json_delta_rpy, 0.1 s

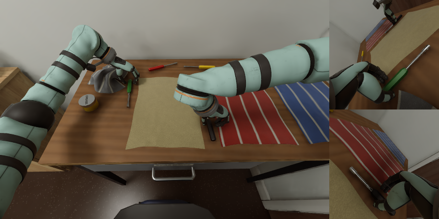R 435 -160 140, -1 0 -100, 4 -100 0, 29, tips 12 19 105, 17 60 105, 4 60 105. L 647 154 138, 0 0 -100, -9 100 0, 29, tips 13 -18 104, 18 -60 105, 4 -60 105. Base. Head 0 39. Camera 212 0 525, 59 0 -81, 0 -100 0

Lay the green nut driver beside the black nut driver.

{"right": {"position": {"x": 0.0, "y": -0.9, "z": -2.3}}, "left": {"position": {"x": -0.6, "y": -0.3, "z": -2.3}, "grip": 0.37}}
